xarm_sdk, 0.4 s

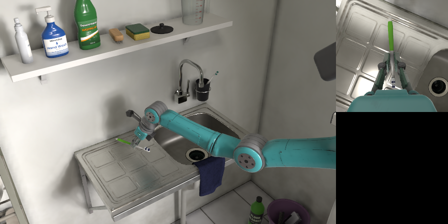R 1144 369 888, 47 23 -85, 43 -90 0, 10. Camera 87 851 1790, 71 -44 -54, -54 -84 -2
arm.set_servo_cartesian([1143.7, 369.2, 888.4, -179.7, -31.3, 25.6])
arm.set_gripper_position(92)

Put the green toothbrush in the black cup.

arm.set_servo_cartesian([1116.4, 313.2, 919.3, -165.5, -33.3, 0.6])
arm.set_gripper_position(0)
